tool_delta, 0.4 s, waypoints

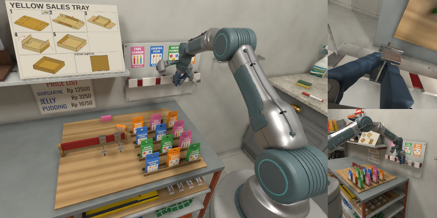R 120 514 1034, -10 95 31, -94 2 -35, 3. Base. Camera 1507, 4 57 82, 100 -7 0

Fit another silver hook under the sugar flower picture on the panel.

R504500511500500500518 B500500500
